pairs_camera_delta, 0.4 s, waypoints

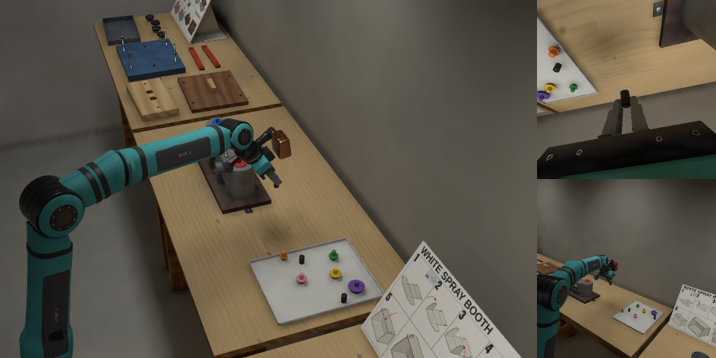R 22 1 1989, 52 56 64, -35 -54 76, 15. Camera 2167, 0 -81 -58

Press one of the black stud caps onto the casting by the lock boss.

position x=-74 y=-99 z=+119 rotation rx=+0.3 ry=-3.9 rz=-2.6 grip=-14
